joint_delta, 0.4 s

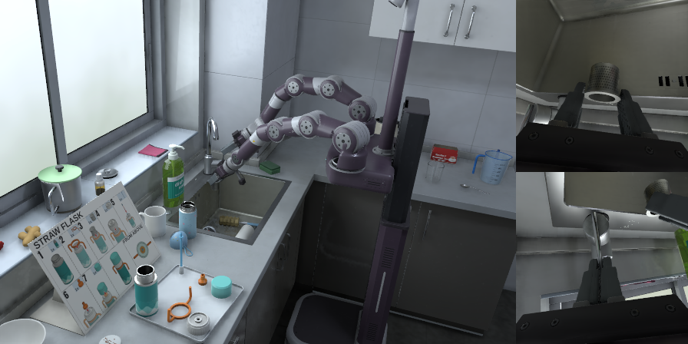R joints 10 65 20 67 -58 -32 30, 683 -194 120, 72 34 -61, -43 90 -1, 7. L joints -23 88 12 39 2 -1 -2, 671 -66 22, 61 -25 -75, 38 92 0, 48. Torso joints 827. Base. Camera -54 1764 995, 25 -87 -42, -95 -30 6

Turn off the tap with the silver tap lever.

R500500500501498499502493 L500499503498496500504490 B500500500
